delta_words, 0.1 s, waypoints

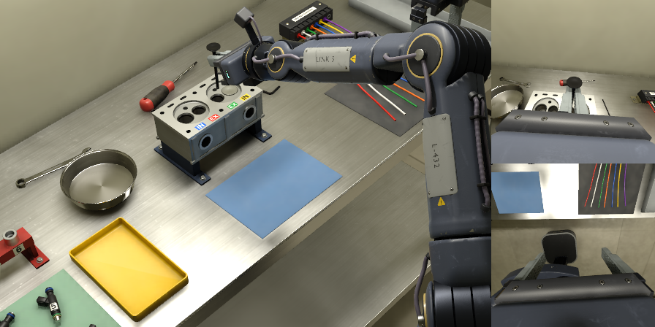R 279 753 1070, 0 100 0, 67 0 74, 110. L -108 842 1153, -63 42 65, 72 1 69, 5. Base. Camera 1050, -4 70 72, 100 6 0

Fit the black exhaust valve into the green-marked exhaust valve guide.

R near 1 tipaway 0 L left 5 down 7 away 6 ccw 1 tipright 1 close 5 B500500500
